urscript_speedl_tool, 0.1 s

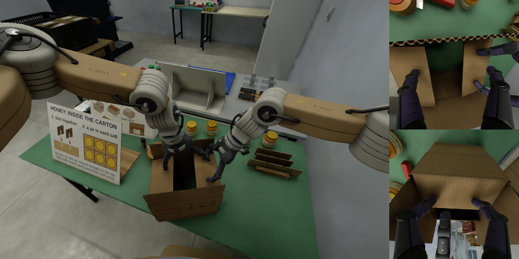R 44 507 295, -47 88 -5, 11 0 -99, 70, tips 0 -43 146, 0 43 146. L -27 488 301, 21 98 2, 97 -21 11, 126, tips 0 74 146, 0 -79 145. Base. Camera 716, 0 72 69, 100 0 0

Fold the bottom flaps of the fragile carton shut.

speedl(in_tool([0.029, 0.003, 0.013, 0.00, 0.00, 0.00]), a=5) # right
rq_move(114) # right
set_thumb([0.000, 0.000, 0.000]) # right
set_index([0.000, 0.000, 0.000]) # right
speedl(in_tool([-0.002, 0.028, 0.110, 0.55, 0.00, 0.01]), a=5) # left
rq_move(8) # left
set_thumb([0.000, 0.000, 0.000]) # left
set_index([0.000, 0.012, 0.002]) # left
set_base([0.000, 0.000, 0.00])
